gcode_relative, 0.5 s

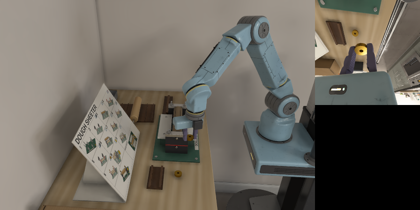R 465 279 161, 0 -1 -100, -95 -32 0, 27. Base. Camera 521 1126 783, 8 -86 -50, -100 -9 -1

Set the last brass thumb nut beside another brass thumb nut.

G91 G1 X-4.5 Y49.9 Z-75.3 A0.2 B0.1 C-46.6 S18.9
